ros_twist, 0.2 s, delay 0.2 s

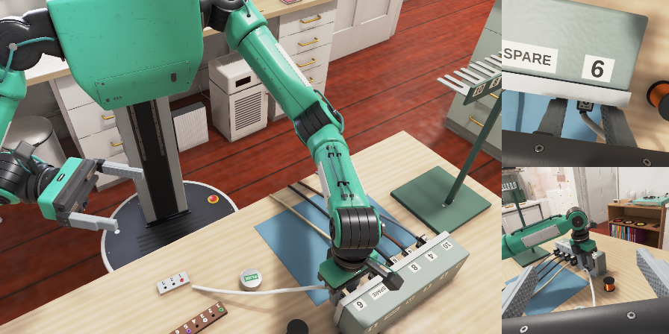R 528 -134 325, 55 83 -7, 83 -55 4, 110. L 736 220 66, 8 1 -100, 13 -99 0, 36. Camera 1031 -127 840, -65 30 -70, 42 91 0

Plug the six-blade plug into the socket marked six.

right_twist: {linear: {x: 0.000, y: 0.000, z: 0.000}, angular: {x: 0.00, y: 0.00, z: 0.00}}
right_gripper: {position: 0.110}
left_twist: {linear: {x: -0.042, y: -0.005, z: 0.141}, angular: {x: 0.05, y: -0.47, z: 0.00}}
left_gripper: {position: 0.036}
